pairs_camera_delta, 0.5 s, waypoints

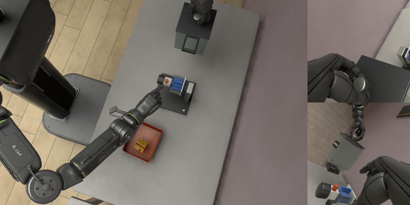R 2 -27 1056, 36 -31 88, 60 -64 -48, 56, tips 13 -8 104, 13 86 105, 5 37 62, -9 33 56, -18 33 50. L 159 -308 1003, 0 25 97, -74 -65 17, 21, tips 13 -21 104, 20 -54 105, 5 -55 105, -8 -35 47, -18 -35 42. Base. Camera 1251, 0 -25 -97

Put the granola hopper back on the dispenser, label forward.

R: position x=+27 y=+10 z=+16 rotation rx=+27.9 ry=-16.9 rz=+15.9 grip=+1 thumb thumb_x=+0 thumb_y=+0 thumb_z=+0 index index_x=+0 index_y=+0 index_z=+0 middle middle_x=+0 middle_y=+0 middle_z=+0 ring ring_x=+0 ring_y=+1 ring_z=-1 little little_x=+0 little_y=+0 little_z=+0 | L: position x=-27 y=+72 z=-76 rotation rx=-0.4 ry=+0.1 rz=+0.6 grip=-14 thumb thumb_x=+0 thumb_y=-11 thumb_z=-2 index index_x=-1 index_y=+7 index_z=-2 middle middle_x=+0 middle_y=+4 middle_z=-2 ring ring_x=-1 ring_y=-1 ring_z=+0 little little_x=+0 little_y=+0 little_z=+0 | base forward=+0 left=+0 turn_left=+0.0
